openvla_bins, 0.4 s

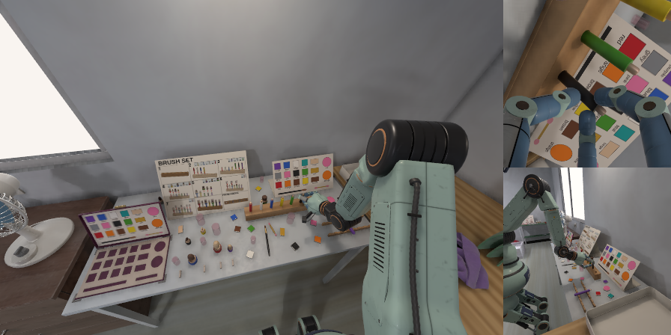R 255 147 814, -25 -9 96, -16 -98 -13, 17, tips 0 -17 146, 15 8 146, -14 9 146. Base. Camera 730, 0 -75 -67

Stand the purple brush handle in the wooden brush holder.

130 127 117 126 130 125 35 128 128 128 129 128 128 128 128 128 128 128 128
